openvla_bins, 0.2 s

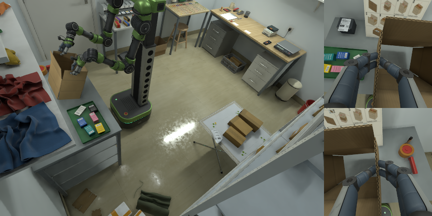R -841 -455 1491, -66 71 26, -58 -69 43, 0, tips 0 -8 145, 12 6 147, -12 6 146. L -690 -273 1378, -65 71 26, -58 -69 43, 0, tips 0 7 144, 12 -7 146, -12 -7 146. Base. Camera 1333, 16 -61 -77

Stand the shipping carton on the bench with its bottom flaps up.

113 136 126 145 149 117 0 128 128 128 128 128 128 128 128 128 113 136 127 145 148 115 0 128 128 128 128 128 128 128 128 128 128 128 128
